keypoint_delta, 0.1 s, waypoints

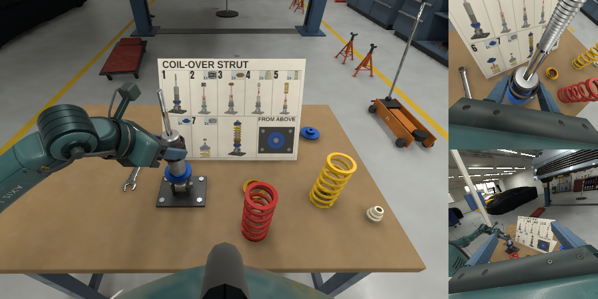R 332 42 141, -64 7 77, 77 -2 64, 110. L -118 341 349, 47 68 56, 76 0 -65, 56. Base. Head 0 45. Camera 522, 0 71 71, 100 0 0

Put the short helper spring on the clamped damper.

R500500500 L501537499491500509505500495 B499500500 E503500
